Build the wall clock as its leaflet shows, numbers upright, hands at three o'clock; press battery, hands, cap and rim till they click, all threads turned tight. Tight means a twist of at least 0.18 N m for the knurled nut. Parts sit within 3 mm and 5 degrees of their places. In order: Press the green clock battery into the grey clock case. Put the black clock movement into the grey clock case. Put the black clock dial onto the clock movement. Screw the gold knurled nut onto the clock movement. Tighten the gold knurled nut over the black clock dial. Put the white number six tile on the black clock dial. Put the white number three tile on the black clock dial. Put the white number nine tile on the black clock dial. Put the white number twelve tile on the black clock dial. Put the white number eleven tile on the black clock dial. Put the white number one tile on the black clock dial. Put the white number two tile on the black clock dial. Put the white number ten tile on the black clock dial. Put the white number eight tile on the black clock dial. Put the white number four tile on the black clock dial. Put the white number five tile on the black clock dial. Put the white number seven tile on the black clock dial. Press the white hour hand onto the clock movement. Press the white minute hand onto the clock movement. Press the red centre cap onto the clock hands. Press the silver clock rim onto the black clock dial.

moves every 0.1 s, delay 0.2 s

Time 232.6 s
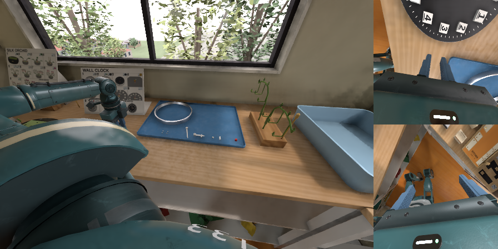C539 R613523229500600499571499430110e607501162 L428600366499600500520501598023e393531300 E545538

L564501510e526511541
L564501509
L564500511
L563501510500499500500
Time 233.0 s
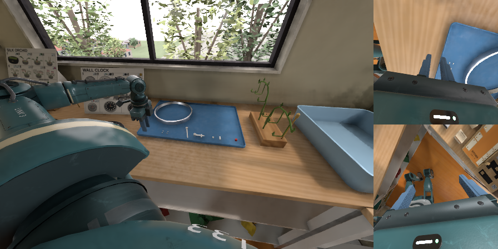C539 R613523229500600499571499430110e607501162 L455600370499600500519500598023e403536317 E545538

L563501510
L563501510e547510533
L563504510501499499500e549508528
L560508510
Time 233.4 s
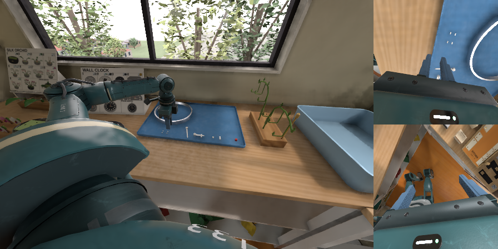C539 R613523229500600499571499430110e607501162 L483600375498600500518500598023e420542334 E545538

L547517507
L532524505500500500500
L516524503
L505519501
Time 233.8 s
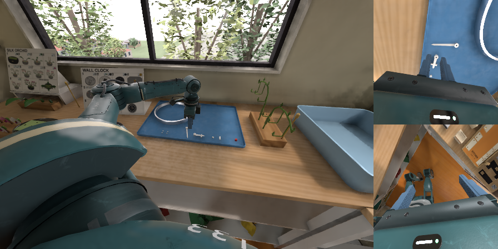C539 R613523229500600499571499430110e607501161 L508604379499600501517499599023e441547345 E545538

L500511500
L499504500
hold
hold
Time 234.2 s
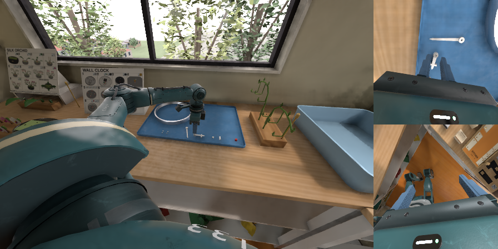C539 R613523229500600499571499430110e607501162 L513612379498600501517499599023e446550346 E545538

hold
L500501500
L500502501500501500500
L500504501
L500505500
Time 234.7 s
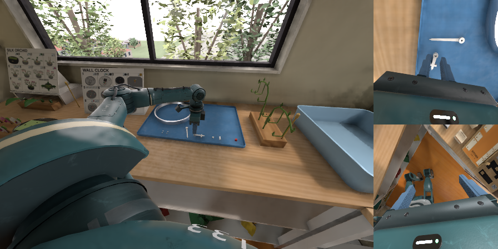C539 R613523229500600499571499430110e607501162 L512612379499600501517499599023e445550346 E545538

L500506500
L500506500
L500506500
L500506500
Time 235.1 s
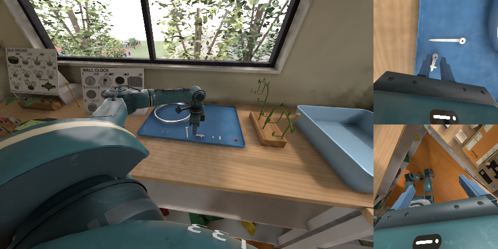C539 R613523229500600499571499430110e607501162 L512615380499600501518499598023e446550346 E545538

L500506500
L500505500
L500505500
L500506500
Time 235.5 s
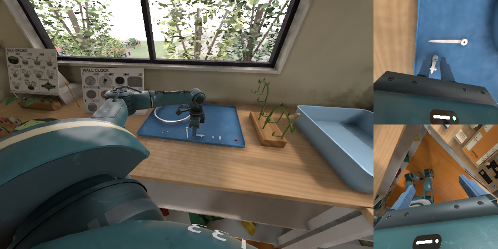C539 R613523229500600499571499430110e607501162 L512617379499600501518499598023e446551346 E545538

L500506500
L500506500
L500506500
L500505500
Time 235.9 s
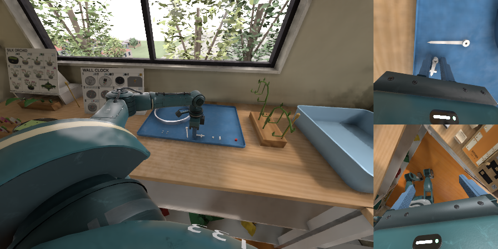C539 R613523229500600499571499430110e607501162 L512620379499600501518499598023e446552346 E545538

L500500500
hold
hold
hold
